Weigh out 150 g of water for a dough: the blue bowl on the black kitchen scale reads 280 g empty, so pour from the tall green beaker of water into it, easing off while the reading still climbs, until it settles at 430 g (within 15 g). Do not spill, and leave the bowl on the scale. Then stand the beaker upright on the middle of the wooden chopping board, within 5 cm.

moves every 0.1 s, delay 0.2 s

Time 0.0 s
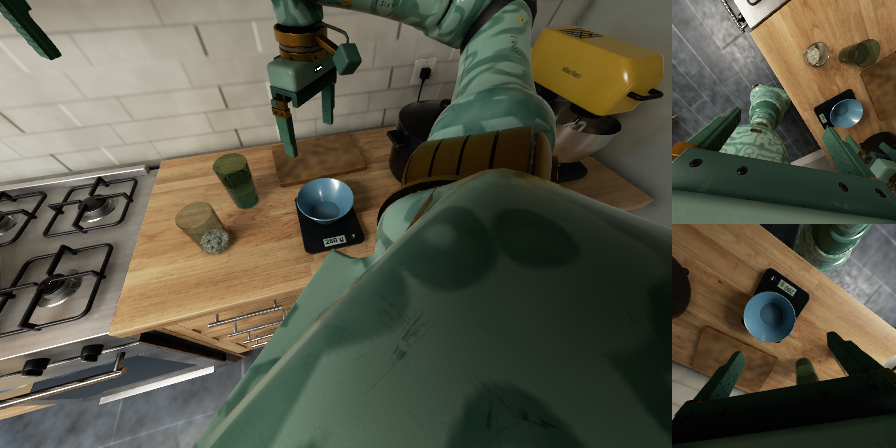C554 R487561345500600500450500413110e557523356 L430517295500600501551499586110e432484225

hold
R500500501501499500500
R499502503502498499500
R498504507504495499500
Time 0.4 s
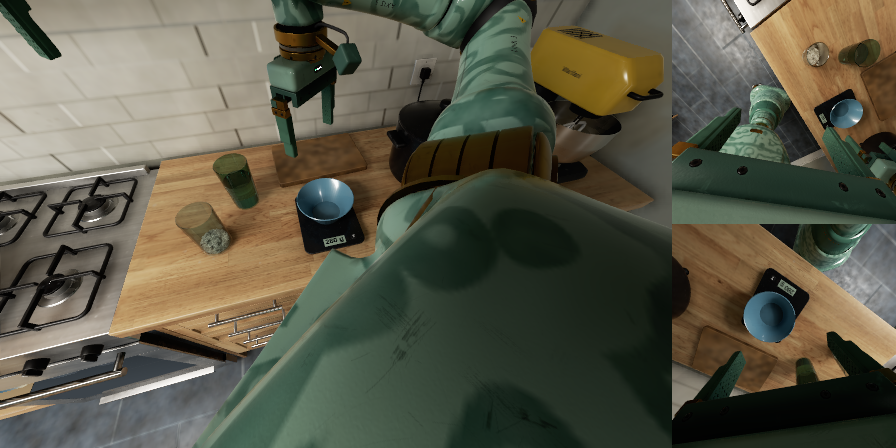C554 R487560345499600500450500413110e557523356 L430517295500600501551499586110e432484225

R497506511506493498500e495504503 L500499499
R497508514509490497500
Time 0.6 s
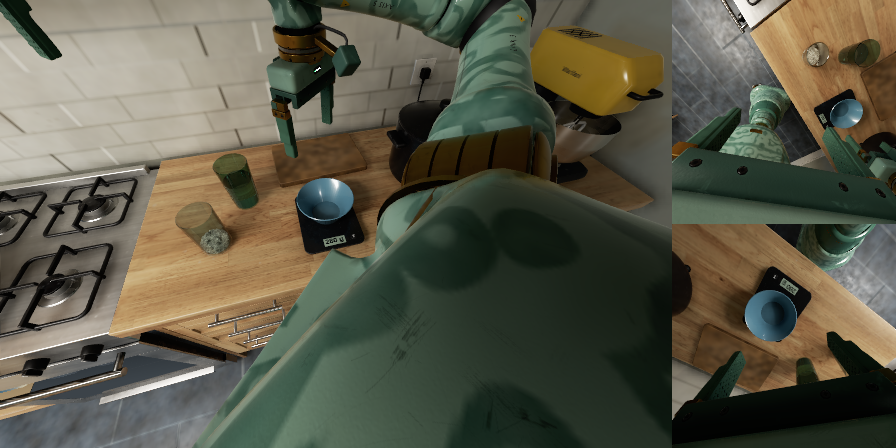C554 R487561346500600502452502412110e557523356 L430517295500600501551499586110e432484225

R496509517511487497500
R495507518511486496500
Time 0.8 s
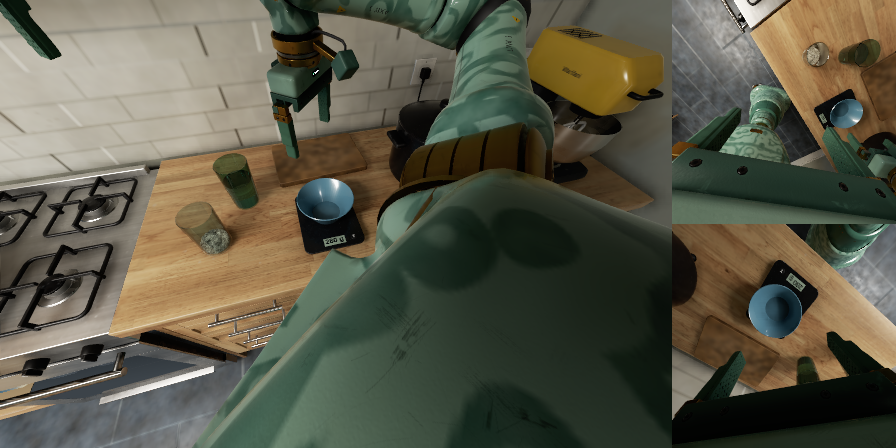C554 R486563349502600507458507410110e556523357 L430516295500600501551499586110e432484225

R495507517511486495500
R495506515511485495500
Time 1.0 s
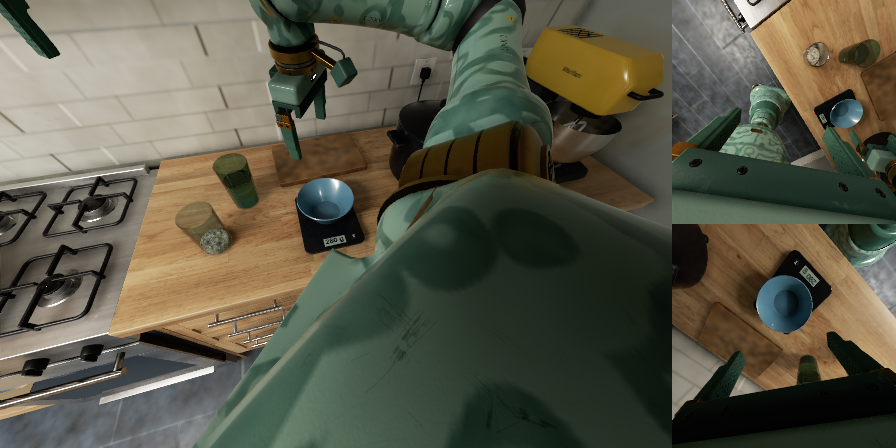C554 R485565353503599516468516407110e554523357 L430516295500600501551499586110e432484225

R495505514511485495500
R495504513510485495500
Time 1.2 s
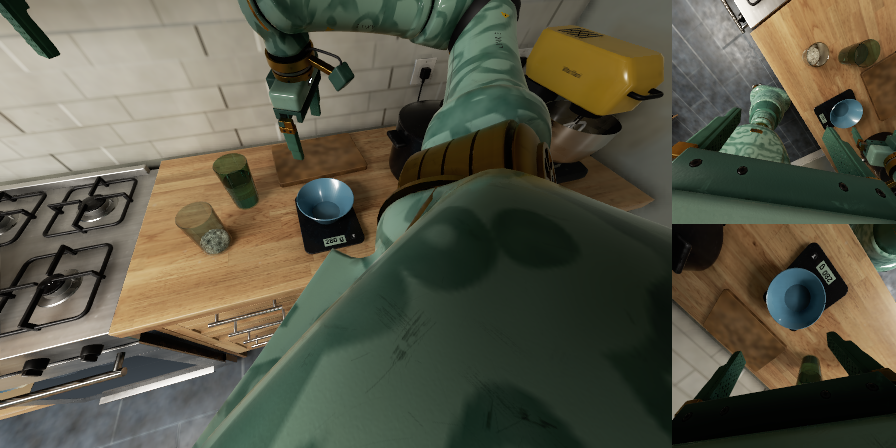C554 R484566357505597524479525405110e552523358 L430516295500600501551499586110e432484225

R495504512510484495500
R495504512510484494500
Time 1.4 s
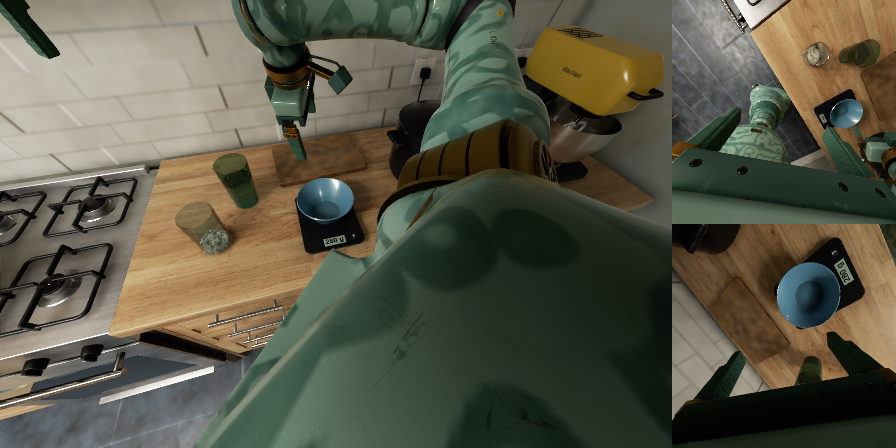C554 R482568360506594533491533406110e551522358 L430516295500600501551499586110e432484225

R494503511509485494500
R493503509509485494500
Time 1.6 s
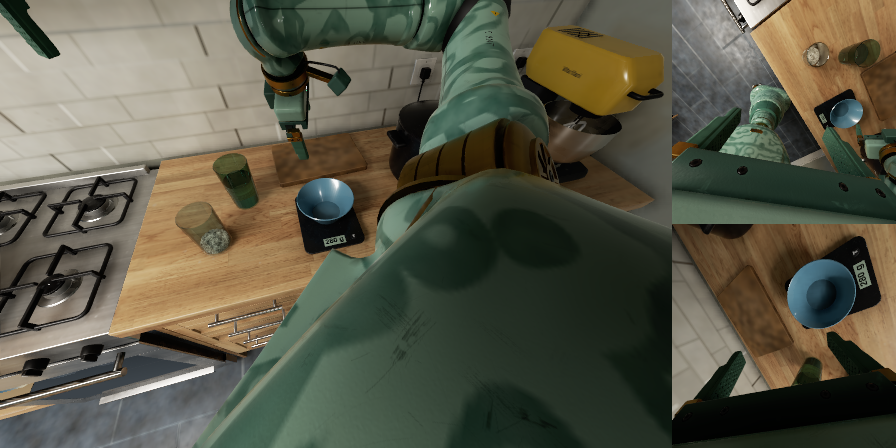C554 R481569362505591540504540408110e549523359 L430516295500600501551499586110e432484225

R493503507509485493500
R493503507509485493500
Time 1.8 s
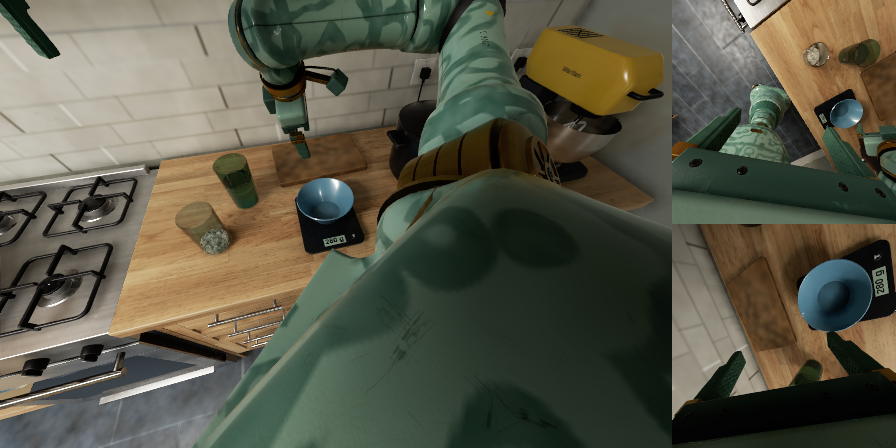C554 R480569365504588547517545413110e548523359 L430516295500600501551499586110e432484225

R492503506509485493500
R492503505508484493500
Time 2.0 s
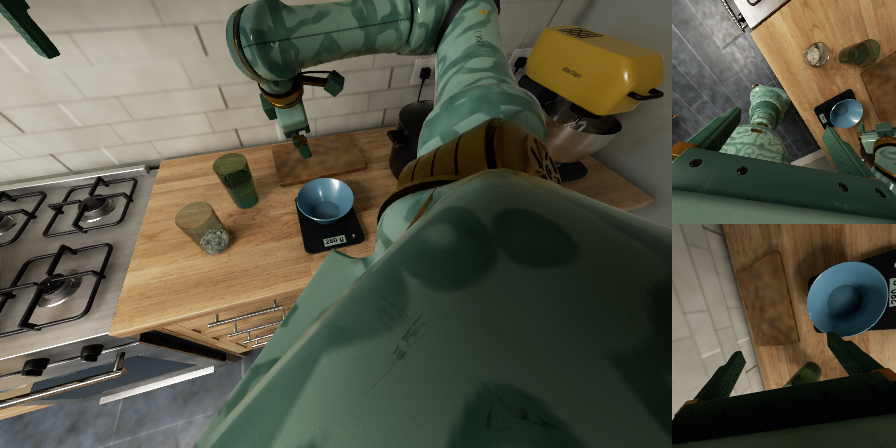C554 R478571367503584555532551420110e545523360 L430516295500600501551499586110e432484225

R491503504508484493500
R491504503508485493500
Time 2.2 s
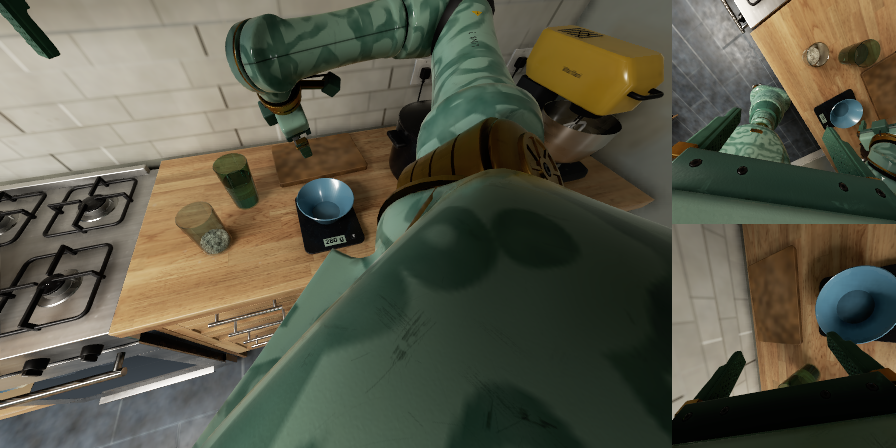C554 R476571368501581559541553426110e544523360 L430516295500600501551499586110e432484225

R490505502508485493500
R489505502508485492500
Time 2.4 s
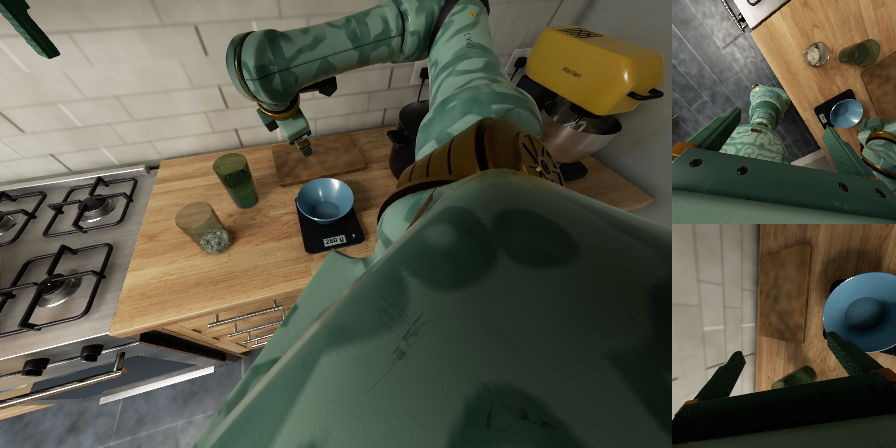C554 R474572369498577564553555435110e543524360 L430516295500600501551499586110e432484225

R489505501508485492500
R489507499508484492500
